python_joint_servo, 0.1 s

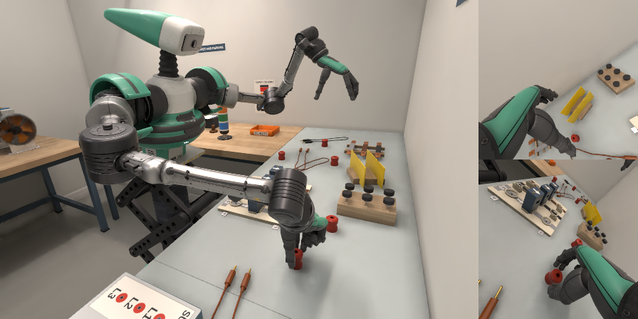R joints 90 45 -88 58 123 -76 -83, 592 -253 832, -1 -1 -100, 0 100 -1, 40, tips 15 19 125, 24 74 126, 6 74 125, -10 40 66, -21 39 59. L joints 76 42 -28 102 51 -107 30, 565 249 1087, 0 0 -100, -100 0 0, 96, tips 15 12 123, 21 -106 124, 4 -106 125, -13 -107 122, -28 -104 102. Torso joints 200. Base. Camera 718 -676 1216, -47 81 -36, 87 49 -6
right.servo_j([1.574, 0.779, -1.529, 1.019, 2.150, -1.326, -1.456])
right.gripper.move(0.040)
right.move_thumb(0.015, 0.019, 0.125)
right.move_index(0.024, 0.074, 0.126)
right.move_middle(0.006, 0.074, 0.125)
right.move_ring(-0.010, 0.040, 0.066)
right.move_little(-0.021, 0.039, 0.059)
left.servo_j([1.333, 0.725, -0.480, 1.788, 0.886, -1.875, 0.529])
left.gripper.move(0.096)
left.move_thumb(0.015, 0.012, 0.123)
left.move_index(0.021, -0.106, 0.124)
left.move_middle(0.004, -0.106, 0.125)
left.move_ring(-0.013, -0.107, 0.122)
left.move_little(-0.028, -0.104, 0.102)
torso.move(0.200)
base.move(0.000, 0.000, 0.000)

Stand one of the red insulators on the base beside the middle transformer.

right.servo_j([1.574, 0.779, -1.529, 1.018, 2.150, -1.326, -1.456])
right.gripper.move(0.027)
right.move_thumb(0.015, 0.028, 0.125)
right.move_index(0.024, 0.064, 0.126)
right.move_middle(0.006, 0.065, 0.125)
right.move_little(-0.022, 0.039, 0.059)
